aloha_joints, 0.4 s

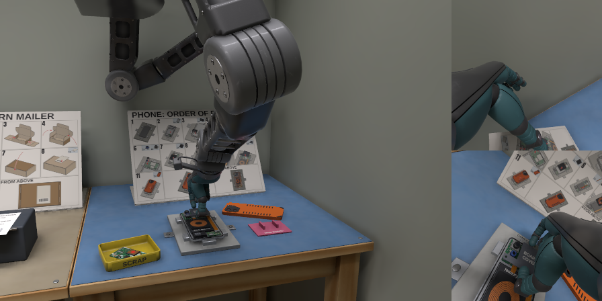R joints 21 29 -93 96 27 -31 -9, 166 38 27, -1 0 -100, 1 100 0, 25, tips 16 19 107, 17 74 108, 6 44 63, -10 42 56. L joints -11 19 -8 139 6 -89 20, 402 220 329, 0 0 -100, -100 0 0, 96, tips 15 12 123, 21 -106 124, 4 -106 125, -13 -107 122. Torso joints 589. Base. Camera -23 -805 368, 30 93 -20, 95 -30 1
[-0.196, 0.331, -0.143, 2.434, 0.108, -1.550, 0.342, 1.00, 0.015, 0.012, 0.123, 0.021, -0.106, 0.124, 0.004, -0.106, 0.125, -0.013, -0.107, 0.122, 0.360, 0.506, -1.627, 1.681, 0.469, -0.543, -0.155, 0.26, 0.016, 0.019, 0.107, 0.017, 0.074, 0.108, 0.006, 0.044, 0.063, -0.010, 0.042, 0.056, 0.589, 0.000, 0.000, 0.000]

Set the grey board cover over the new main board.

[-0.196, 0.331, -0.143, 2.434, 0.108, -1.550, 0.342, 1.00, 0.015, 0.012, 0.123, 0.021, -0.106, 0.124, 0.004, -0.106, 0.125, -0.013, -0.107, 0.122, 0.352, 0.503, -1.621, 1.672, 0.461, -0.538, -0.149, 0.10, 0.017, 0.023, 0.106, 0.017, 0.070, 0.107, 0.006, 0.044, 0.063, -0.010, 0.043, 0.056, 0.589, 0.000, 0.000, 0.000]
